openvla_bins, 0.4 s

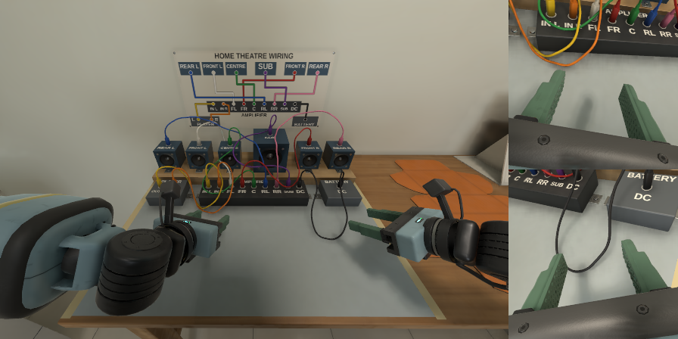R 256 116 426, -43 2 90, 86 -31 42, 60. L -100 113 426, 21 -3 98, 97 13 -20, 60. Base. Head 0 37. Camera 431, 0 -80 -60

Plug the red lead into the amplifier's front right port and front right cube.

done
